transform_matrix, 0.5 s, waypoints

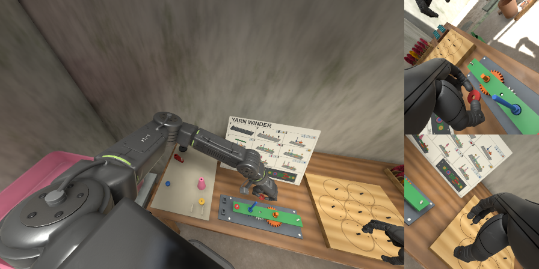R 402 -371 211, 0 0 -100, 91 42 0, 48, tips 13 9 105, 20 70 105, 6 70 105, -9 34 55, -18 33 50. L 406 -73 144, -1 1 -100, -14 99 1, 9, tips 14 -23 91, 15 -53 92, 5 -37 54, -9 -36 49, -18 -35 44. Base. Camera 124 38 699, 61 34 -72, 49 -87 0
right matrix: -0.418 0.908 0.000 0.402 0.908 0.418 0.003 -0.371 0.002 0.001 -1.000 0.211; gripper: 0.048; thumb: 0.013 0.009 0.105; index: 0.020 0.070 0.105; middle: 0.006 0.070 0.105; ring: -0.009 0.034 0.055; little: -0.018 0.033 0.050
left matrix: -0.990 -0.140 -0.008 0.406 -0.140 0.990 0.006 -0.073 0.007 0.007 -1.000 0.144; gripper: 0.009; thumb: 0.014 -0.023 0.091; index: 0.015 -0.053 0.092; middle: 0.005 -0.037 0.054; ring: -0.009 -0.036 0.049; little: -0.018 -0.035 0.044
base: 0.000 0.000 0.000

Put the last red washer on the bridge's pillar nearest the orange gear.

right matrix: -0.418 0.908 0.001 0.402 0.908 0.418 0.003 -0.371 0.002 0.002 -1.000 0.211; index: 0.020 0.069 0.105; middle: 0.006 0.069 0.105
left matrix: -0.901 -0.433 0.005 0.429 -0.433 0.901 0.004 -0.211 -0.006 0.001 -1.000 0.157; gripper: 0.000; thumb: 0.014 -0.027 0.089; index: 0.016 -0.047 0.089
